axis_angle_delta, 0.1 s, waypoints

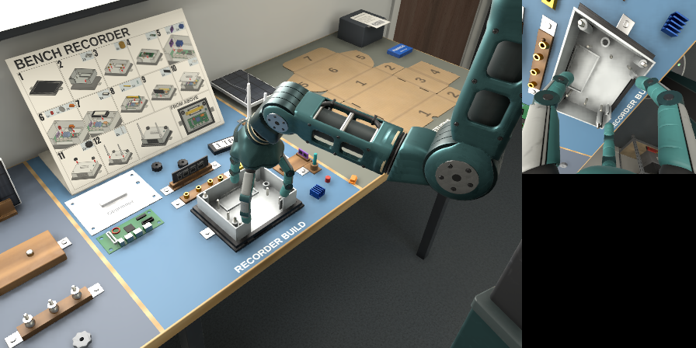R 372 170 869, 1 0 -100, -96 -28 -1, 109, tips 0 -69 158, 47 27 157, -56 32 155. Base. Camera -226 462 1486, 68 -34 -65, -44 -90 1

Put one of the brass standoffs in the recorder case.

gripper: 7.1; thumb: 0.0 3.1 0.2; index: -2.0 -1.2 -0.2; middle: 0.7 -0.4 -0.1
